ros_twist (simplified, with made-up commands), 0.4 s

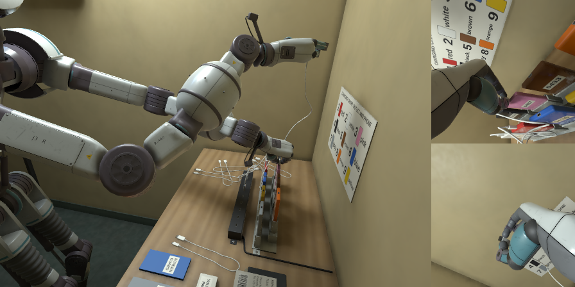R 998 18 658, 70 71 -1, 71 -70 -1, 2, tips 25 42 134, 27 73 135, 8 56 79. L 969 59 215, 29 57 -77, -96 23 -18, 0, tips 21 -47 153, 25 -68 155, 9 -56 79. Base. Camera 611 -797 718, 9 89 -44, 100 -10 2

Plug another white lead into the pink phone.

right_twist: {linear: {x: 0.000, y: 0.000, z: 0.000}, angular: {x: 0.00, y: 0.00, z: 0.00}}
right_gripper: {position: 0.000}
right_thumb: {thumb_x: 0.000, thumb_y: 0.000, thumb_z: 0.000}
right_index: {index_x: 0.000, index_y: 0.000, index_z: 0.000}
right_middle: {middle_x: 0.000, middle_y: 0.000, middle_z: 0.000}
left_twist: {linear: {x: -0.009, y: -0.002, z: -0.004}, angular: {x: 0.01, y: 0.00, z: 0.03}}
left_gripper: {position: 0.000}
left_thumb: {thumb_x: 0.000, thumb_y: 0.000, thumb_z: 0.000}
left_index: {index_x: 0.000, index_y: 0.000, index_z: 0.000}
left_middle: {middle_x: 0.000, middle_y: 0.000, middle_z: 0.000}
cmd_vel: {linear: {x: 0.000, y: 0.000}, angular: {z: 0.000}}
